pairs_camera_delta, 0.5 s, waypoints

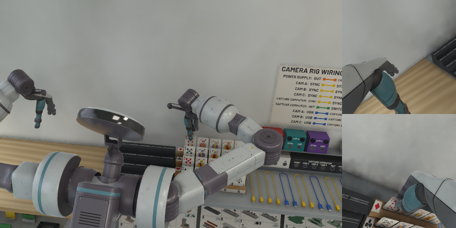R 104 115 1947, 0 96 28, 33 -26 91, 0, tips 21 50 153, 25 67 155, 9 54 86. L -593 19 1772, -4 90 44, -20 42 -89, 119, tips 21 14 152, 30 -130 154, 6 -130 154. Camera 1117, 4 -90 -44

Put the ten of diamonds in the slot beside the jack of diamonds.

R: position x=+0 y=+9 z=+1 rotation rx=+0.0 ry=+0.0 rz=+0.1 thumb thumb_x=+2 thumb_y=+4 thumb_z=-1 index index_x=+0 index_y=-5 index_z=-2 middle middle_x=+0 middle_y=+0 middle_z=+0 | L: position x=+0 y=+0 z=+0
